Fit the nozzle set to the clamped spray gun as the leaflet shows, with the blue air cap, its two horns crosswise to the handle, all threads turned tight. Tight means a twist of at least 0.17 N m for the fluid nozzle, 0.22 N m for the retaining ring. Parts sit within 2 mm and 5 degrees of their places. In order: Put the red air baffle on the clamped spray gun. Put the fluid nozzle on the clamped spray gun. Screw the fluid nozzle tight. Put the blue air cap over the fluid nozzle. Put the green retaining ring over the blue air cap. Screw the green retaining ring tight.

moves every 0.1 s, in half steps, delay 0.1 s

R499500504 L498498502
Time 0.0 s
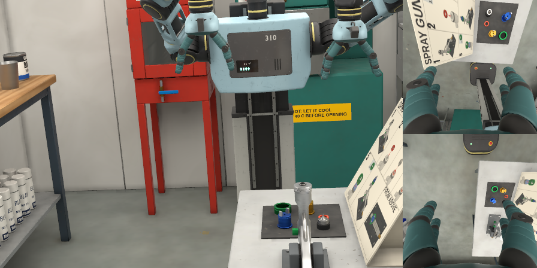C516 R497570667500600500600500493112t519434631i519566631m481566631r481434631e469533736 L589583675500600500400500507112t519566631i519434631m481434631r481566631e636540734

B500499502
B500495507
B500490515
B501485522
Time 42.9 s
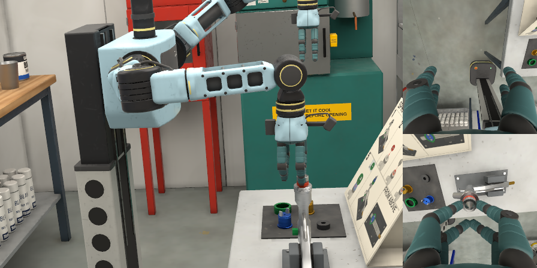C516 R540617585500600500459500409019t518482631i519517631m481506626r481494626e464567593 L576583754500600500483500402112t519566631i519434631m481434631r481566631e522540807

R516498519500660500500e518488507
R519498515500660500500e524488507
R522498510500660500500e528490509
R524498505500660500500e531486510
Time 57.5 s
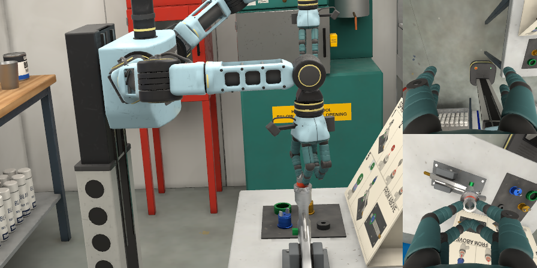C516 R549618583500600500498500600018t518483630i519517630m481505626r481495627e473563596 L576583754500600500483500402112t519566631i519434631m481434631r481566631e521540807

R493496483498612500500e505492503
R491496485500598500500
R491496487500584500500
R492496491500564500500
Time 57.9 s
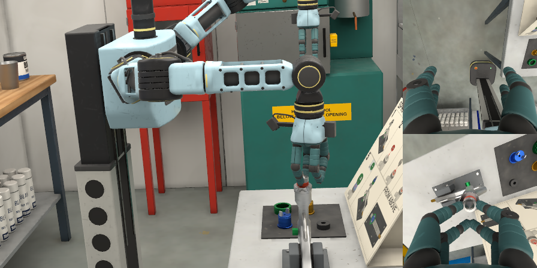C516 R549618581500600500553500585018t518483630i519517630m481505626r481495627e473563596 L576583754500600500483500402112t519566631i519434631m481434631r481566631e521540807

R493496495498538500500
hold
hold
hold
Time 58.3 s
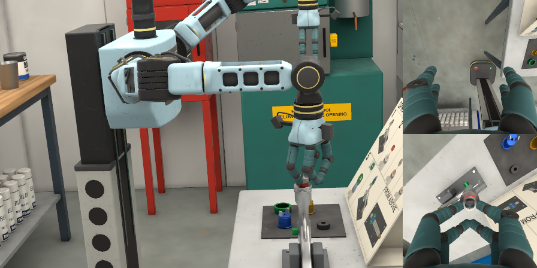C516 R548618580500600500566500575018t517483629i519517630m481505626r481495627e473563596 L576583754500600500483500402112t519566631i519434631m481434631r481566631e521540808

hold
R494496501500516500500
R492496500500530500500
R489496498500542500500t501521490i499466479
R489496498500542500500i499466479
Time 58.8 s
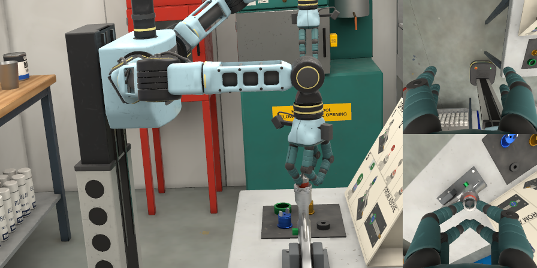C516 R548618580500600500573500568018t517483629i519517630m481505626r481495627e472563595 L576583754500600500483500402112t519566631i519434631m481434631r481566631e521540808

R492496500500532500500i499466479
Ri499466479
Ri498466479
Ri498466479
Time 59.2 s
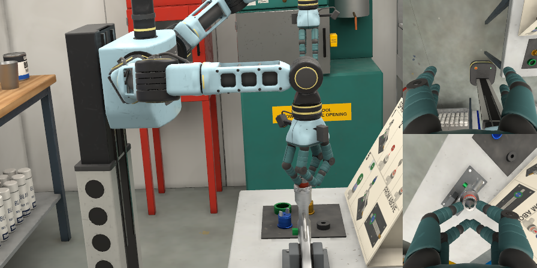C516 R548618579500600500583500555017t517483629i519517630m481505626r481495627e472563595 L576583754500600500483500402112t519566631i519434631m481434631r481566631e521540808

Ri498466479
Ri498466479
R496496503i498466479
Ri498466479
Ri498466479
Rt502521491i498466480m500478486
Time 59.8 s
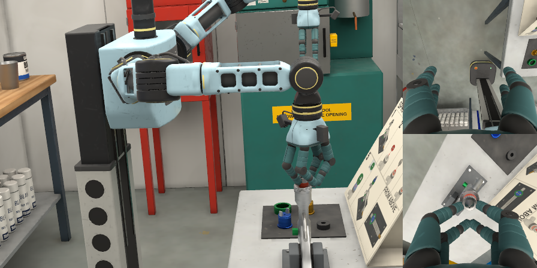C516 R548618579500600500584500555017t517483629i519516630m481505626r481495627e472563595 L576583754500600500483500402112t519566631i519434631m481434631r481566631e521540808

Ri498466480
Rt501515494i498475487m500484490r500516490
R495496507t500504499i500492498m500496498r500504498
Rt499498500i500501500m500503500r500498500
Rt499497500i500503500m500505500r500495500
Rt500495499i500504499m500506500r500494500
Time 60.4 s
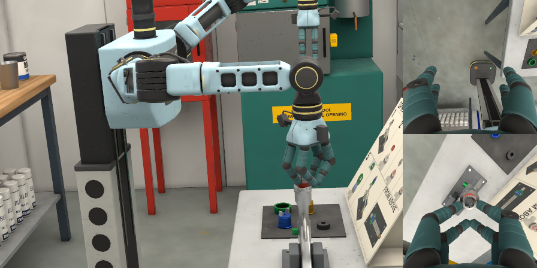C516 R548618579500600500584500554022t517481630i519519631m481508627r481493627e472563595 L576583754500600500483500402112t519566631i519434631m481434631r481566631e521540808

hold
Rt500498500i500502500
Rt500500501m500508502r500492502
Rt501500501i500502501m500510503r500490503
